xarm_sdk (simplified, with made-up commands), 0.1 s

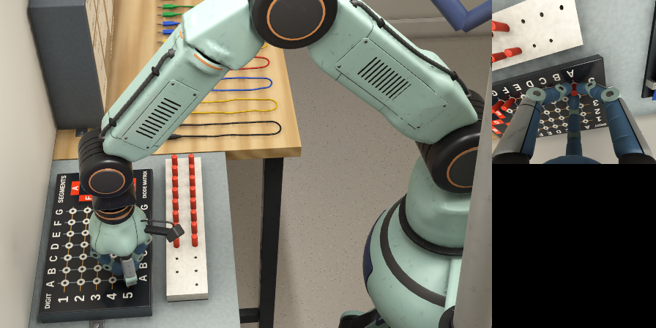R 445 216 56, -1 0 -100, 40 92 -1, 9, tips 0 -12 146, 11 6 146, -12 7 146. Base. Camera 57 838 1036, 20 -67 -72, -96 -29 1
arm.set_servo_cartesian([444.7, 215.5, 55.8, -179.5, -0.4, 156.6])
arm.set_gripper_position(54)
arm.move_thumb(0.0, -11.9, 145.8)
arm.move_index(10.6, 6.4, 145.9)
arm.move_middle(-11.5, 6.9, 146.0)
base.move(0.0, 0.0, 0.0)

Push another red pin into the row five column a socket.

arm.set_servo_cartesian([444.0, 214.3, 68.8, -179.6, -0.4, 156.6])
arm.set_gripper_position(74)
arm.move_thumb(0.0, -13.1, 145.4)
arm.move_index(11.0, 7.1, 145.2)
arm.move_middle(-12.8, 7.7, 145.4)
